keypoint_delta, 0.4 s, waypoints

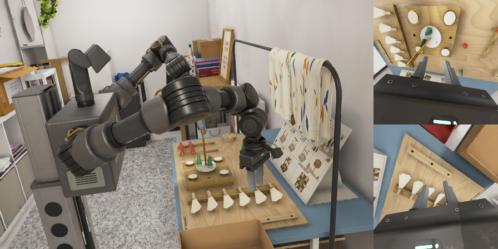R 165 526 891, 0 100 0, -64 0 -77, 37. L 23 463 1259, 20 96 -18, 13 15 98, 40. Base. Camera 1407, -3 32 95, 99 11 0

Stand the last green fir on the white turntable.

R500500500 L565526556442507469527487485 B500500500
